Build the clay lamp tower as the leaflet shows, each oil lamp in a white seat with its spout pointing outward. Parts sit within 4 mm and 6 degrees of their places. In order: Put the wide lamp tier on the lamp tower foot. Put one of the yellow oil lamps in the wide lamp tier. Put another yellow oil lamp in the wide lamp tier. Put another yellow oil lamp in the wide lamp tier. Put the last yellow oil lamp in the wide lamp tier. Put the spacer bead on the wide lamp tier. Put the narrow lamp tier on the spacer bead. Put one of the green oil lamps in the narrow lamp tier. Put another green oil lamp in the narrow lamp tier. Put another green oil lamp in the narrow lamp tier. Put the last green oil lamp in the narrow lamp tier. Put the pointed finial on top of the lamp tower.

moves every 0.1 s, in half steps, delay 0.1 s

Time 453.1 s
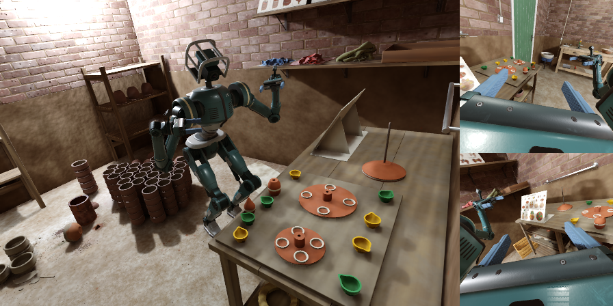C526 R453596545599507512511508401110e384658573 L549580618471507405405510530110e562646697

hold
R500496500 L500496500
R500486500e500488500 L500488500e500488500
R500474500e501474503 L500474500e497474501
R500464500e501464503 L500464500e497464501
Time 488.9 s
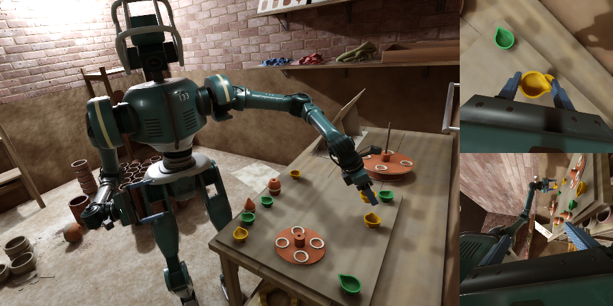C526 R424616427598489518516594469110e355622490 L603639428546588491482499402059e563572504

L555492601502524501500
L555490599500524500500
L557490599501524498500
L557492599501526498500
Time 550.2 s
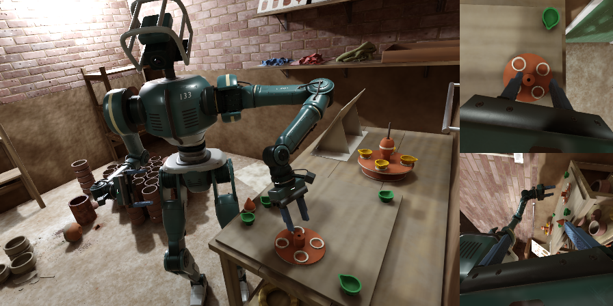C526 R411616446597489479503594465110e371622531 L535635397521593469419499441054e571555465

L510558517500500498500
L507566507
L502558502
L500542500
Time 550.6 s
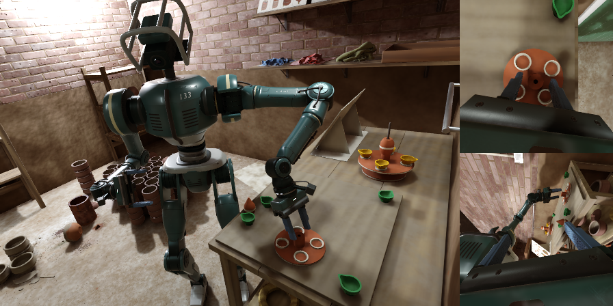C526 R411616445597489479503594465110e371622531 L537648401522593470419500441054e570558464

L500528500
L498520500
L500512500
hold
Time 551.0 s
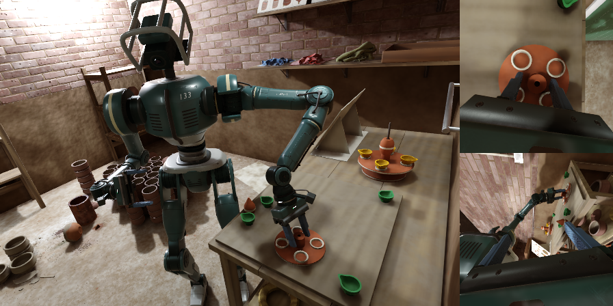C526 R411616446597489479503594465110e371622531 L537654401522593470419500441054e569560461

hold
L500498500500500500466
hold
L500500500
hold
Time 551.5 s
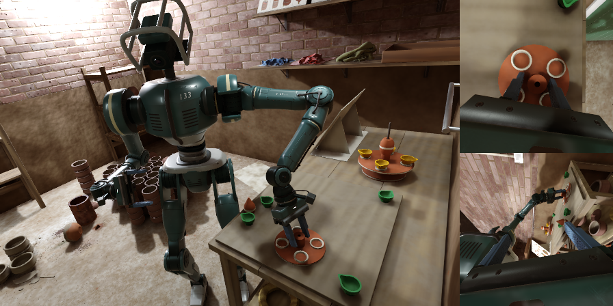C526 R411616446597489479503594465110e371622531 L537654401522593470419500441045e569560461

hold
hold
L500498502
L500484502
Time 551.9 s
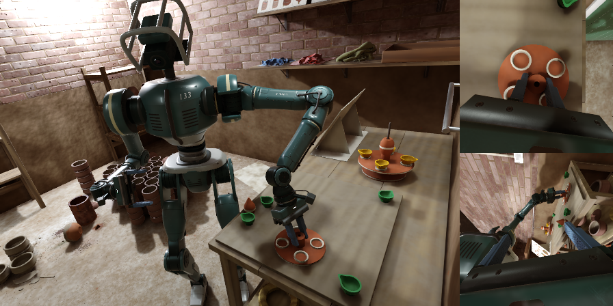C526 R411616445597489479503594465110e371622531 L537654401522593470419500441034e569560461

L500466500
L500448498e510478519
L498442500
L500452500
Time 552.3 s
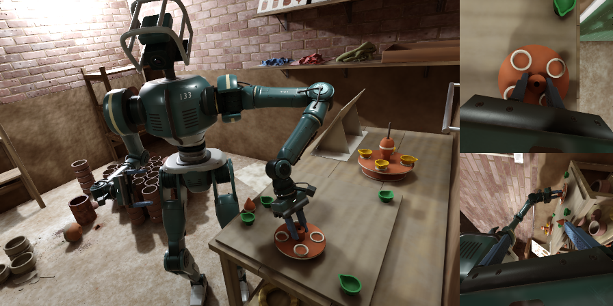C526 R411616445597489479503594465110e371622531 L537646401522593470419500441034e570558464

L500468500500502500500
L500482500
hold
hold
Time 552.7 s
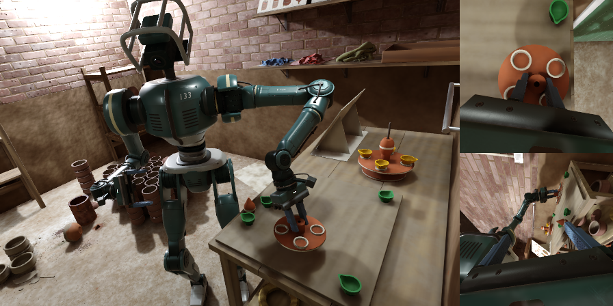C526 R411616445597489479503594465110e371622531 L537640401522593470419500442034e571556467

hold
L521490510500494500500
L549480518500490500500
L574470529498486500500
L591462535498482500500
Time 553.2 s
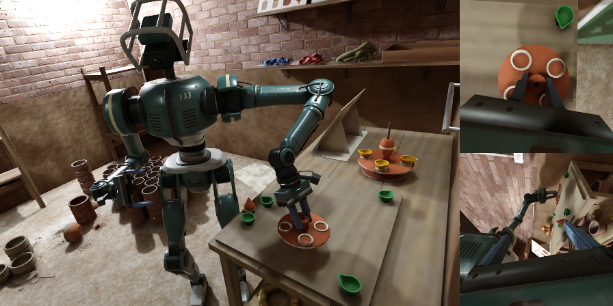C526 R411616445597489479503594465110e371622531 L542638403523593471421500439034e573557472

L600458542500480500500
L604458546500478498500
L604458548500478498500
L603456550500478500500e491516578
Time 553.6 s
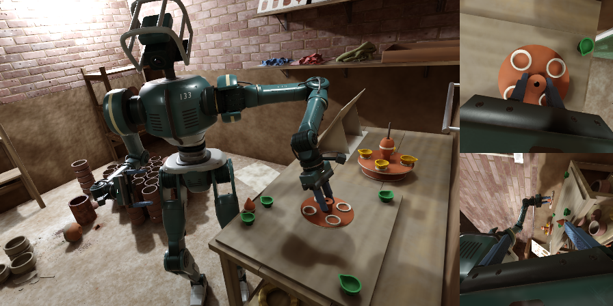C526 R411616445597489479503594465110e371622531 L564630411527593474431499428034e575558493

L603456552500476500500e488520570
L601456554500476498500e487518560
L597456557500478498500
L596456559498478498500
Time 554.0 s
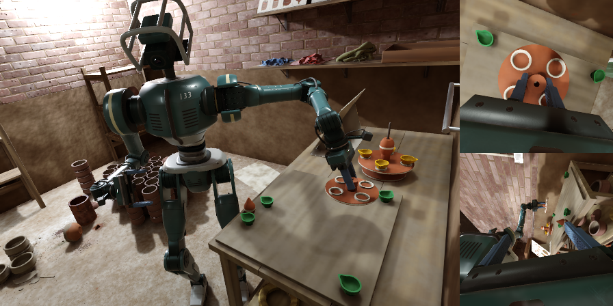C526 R411616445597490479503594465110e371622531 L587620423531593479445500417034e573562509

L594456563498478498500
L592456565500478500500e489510527
L589454568500476500500e490512521
L585454572500476498500
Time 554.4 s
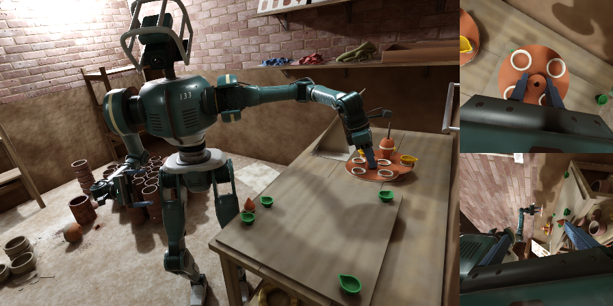C526 R411616446597489479503594465110e371622531 L608611437535592484460499408034e570564518

L582456579500478498500
L578456583500478498500
L571456588500478498500e492502517
L564458593500478498500e492502517
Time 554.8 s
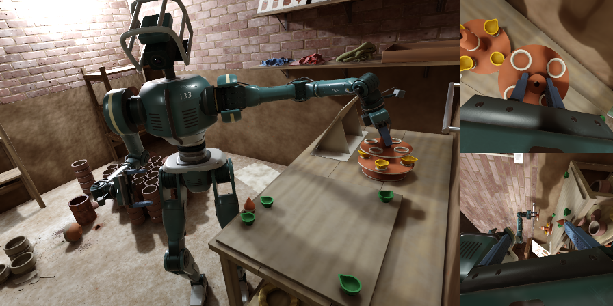C526 R411616446597490479503594465110e371622531 L627601454538592490477499403034e568564523

L560460598500478500500e492496517
L556460600500478500500e495490513
L557464602500478498500e495492511
L557472602500478498500e498492504
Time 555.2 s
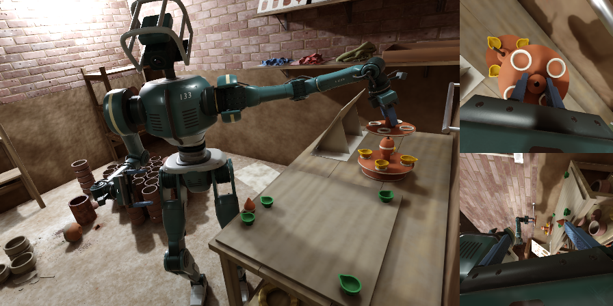C526 R411616446597489479503594465110e371622531 L641592476539592496493499400034e566563526

L553488592500478498500
L546502579502482498500
L530516553502488498500
L515524526
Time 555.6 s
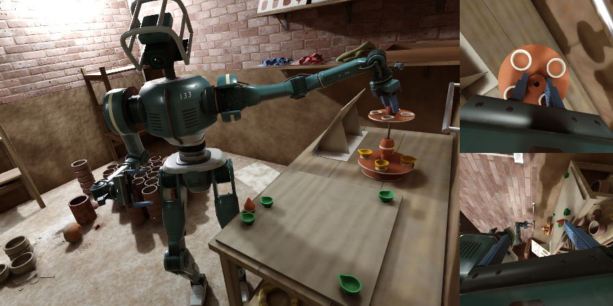C526 R411616446597490479503594465110e371622531 L653590497539592503509499400034e566561527

L505516507500498500500
hold
hold
hold
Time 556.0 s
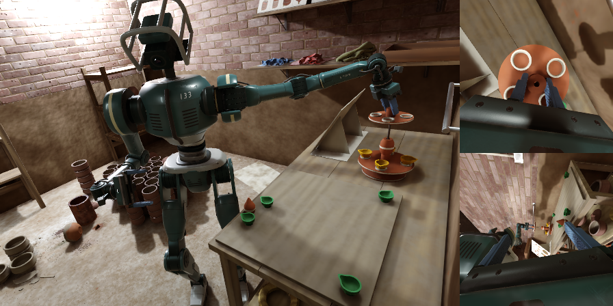C526 R411616446597490479503594465110e371622531 L655593500539592504512499401034e566562527

L500498498
L502502496502502500500
L502504496504502500500
L502506496504502502500
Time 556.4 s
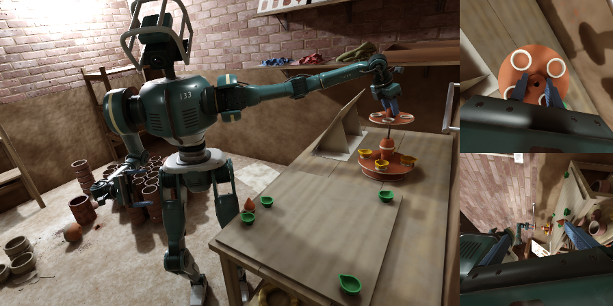C526 R411616446597490479503594465110e371622531 L655594500539592504511500401034e566562527

L500506496
L500508498502500500500
L500508498
L498508500
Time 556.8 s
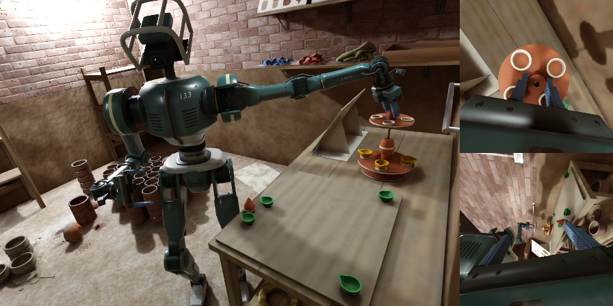C526 R411616446597490479503594465110e371622531 L655596499539592506511502401034e567562526

L498508500
L498508500
L498508500
L500508500
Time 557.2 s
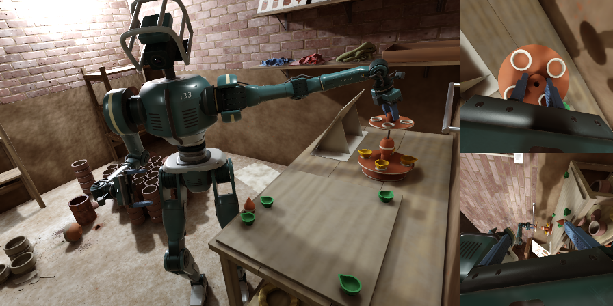C526 R411616446597490479503594465110e371622531 L655599499539592506511502401034e566562526

L500504500
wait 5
L500498502
hold
hold
L500518500e498514500
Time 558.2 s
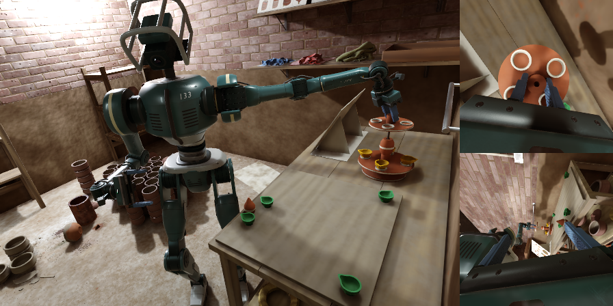C526 R411616445597489479503594465110e371622531 L655600499539592506510502401034e566563526

L500540500
L500550500
L500550500
L500538500
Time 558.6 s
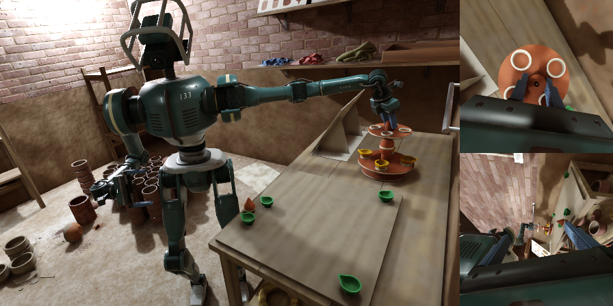C526 R411616445597489479503594465110e371622531 L655609499539592506511502401034e566566527

L500524500498500500500
L500516500
L500512500
L500506500
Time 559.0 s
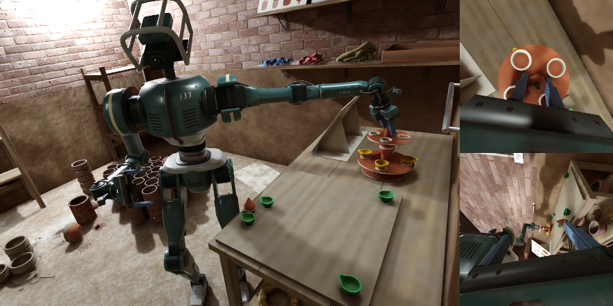C526 R411616446597489479503594465110e371622531 L655615499539592505510501401034e565568527

hold
hold
L500498500
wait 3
L500500500500500500514
hold
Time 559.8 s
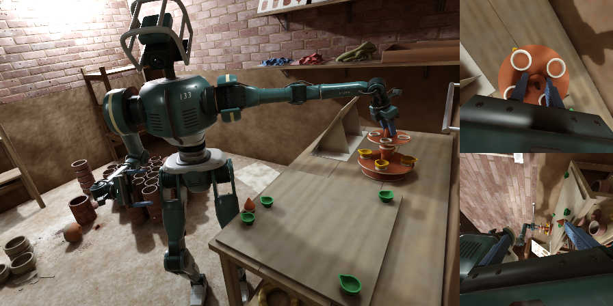C526 R411616446597489479503594465110e371622531 L655615499539592505511501401034e565568527

hold
hold
L500492500
L498472500
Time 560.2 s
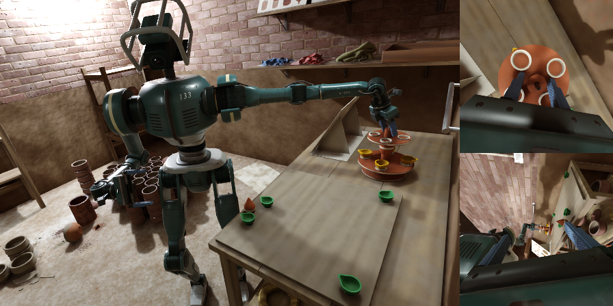C526 R411616446597489479503594465110e371622531 L655615499539592505511501401048e565568527

L484458498
L455456495
L432466486502502500520e471504546
L418484457502508498500e473510540
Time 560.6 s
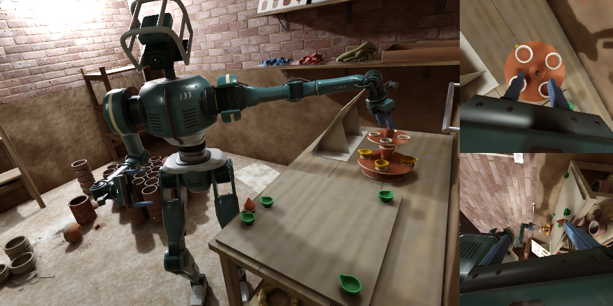C526 R411616446597489479503594465110e371622531 L648606498539592506510502401049e563566531

L417502429500516498500e481514524
L425516410500520500500e493512507
L431526397500522500500e505508491
L435530393500522500500e512508480
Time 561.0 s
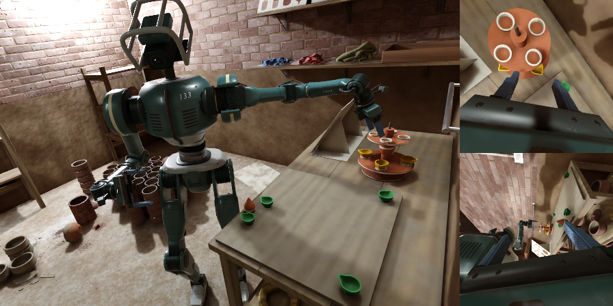C526 R411616446597489479503594465110e371622531 L631608482541591501498502400068e559568537

L435528393498522500500e517504474
L437528395498524498500e520504467
L437530395500524498500e524502461
L439530393498524500500e528496450
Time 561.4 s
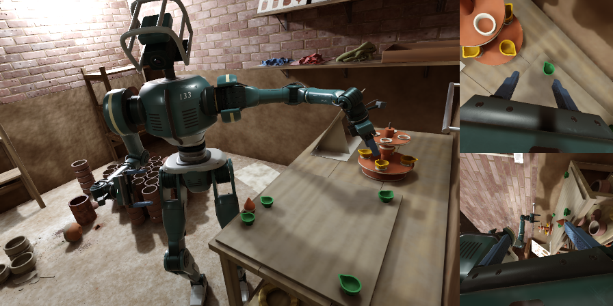C526 R411616446597489479503594465110e371622531 L617614458541591493481502402068e562570531

L439530393498524500500e530488446
L439530395498524498500e531484436
L439530395498524498500e530482428
L439530395498522498500e528478418
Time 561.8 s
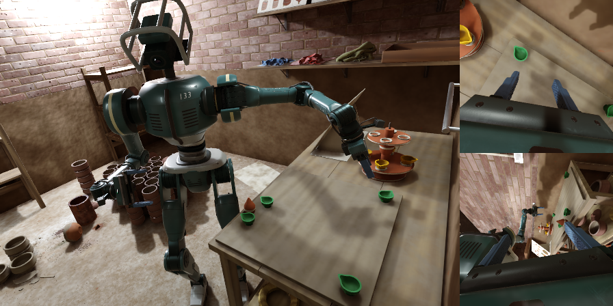C526 R411616446597489479503594465110e371622531 L603621435540590485463501407068e569567519

L439528393498522498500e526472410
L439530393498524500500e519470403
L441530394498524500500
L441528394498524498500
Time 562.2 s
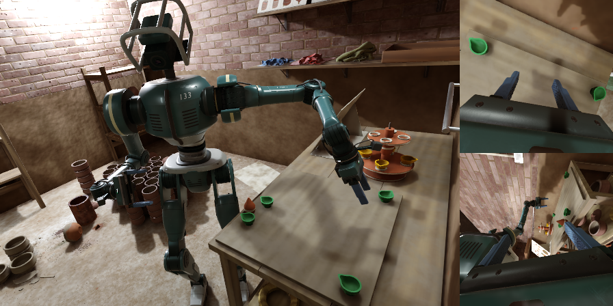C526 R411616445597489479503594465110e371622531 L589628411538590478447501415068e575561499

L437532395498524498500
L437532395498524500500
L439530395498524500500
L439530395498524498500
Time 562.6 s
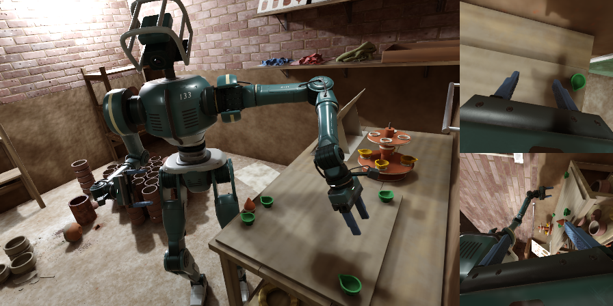C526 R411616446597489479503594465110e371622531 L576636388534589470433501426068e573555474

L439528396498522498500
L444526404498520500500
L452522421498518500500
L467516444498514500500
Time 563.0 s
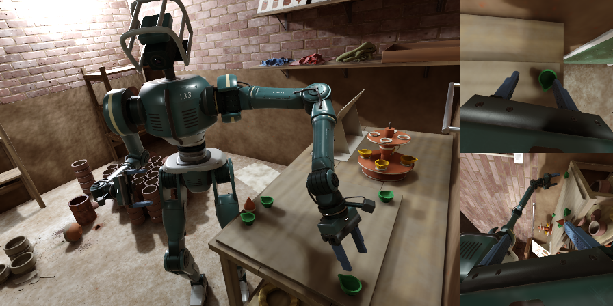C526 R411616445597489479503594465110e371622531 L563642366529589464422500438068e564556451

L482508464498508500500
L492502485498504500500
L500500496
hold
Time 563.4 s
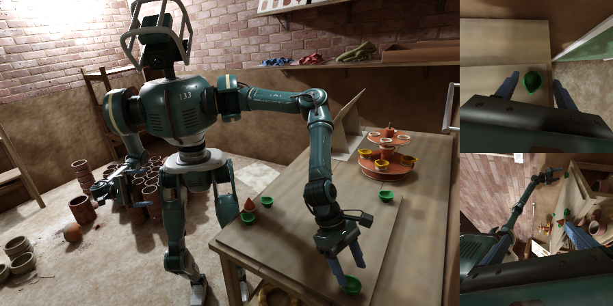C526 R411616446597489479503594465110e371622531 L559644359527589462418500442068e559558444

hold
L504522502
L508544501
L506546499e488518487
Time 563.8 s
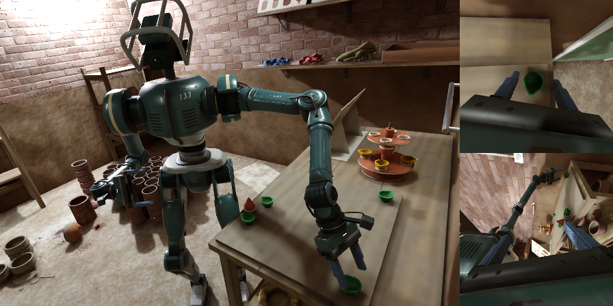C526 R411616446597489479503594465110e371622531 L560647359527589462418500442068e559559443

L502538500e488514487
L500530500e491514491
L500524500e493512495
L502512500e496502497
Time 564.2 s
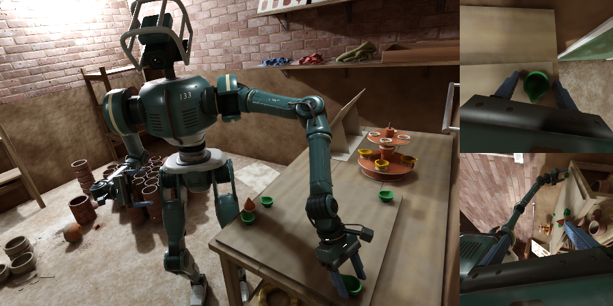C526 R411616446597489479503594465110e371622531 L560655359527588462418500442068e556562441

Le498496498
hold
L498500500500500498474
hold
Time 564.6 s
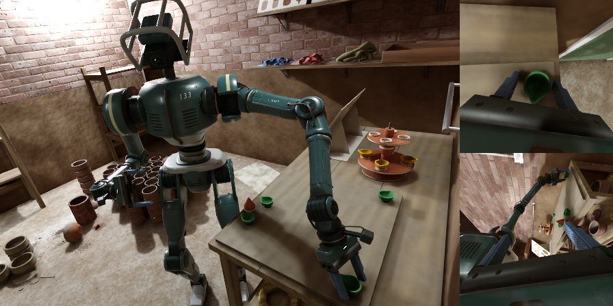C526 R411616446597489479503594465110e371622531 L561656359527588462418500442067e555563440

hold
hold
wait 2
L502498500500500500493
L502482500500500500504
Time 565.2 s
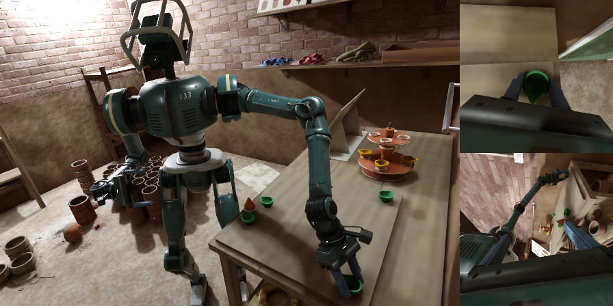C526 R411616446597489479503594465110e371622531 L560656359527588462418500443048e555563440

L500464500
L498452500
L500448502
L500456500
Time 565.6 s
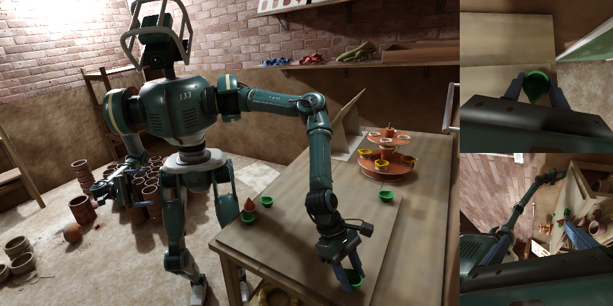C526 R411616446597489479503594465110e371622531 L560650359528588462418500442048e557560442

L500470500
L500486500
hold
hold
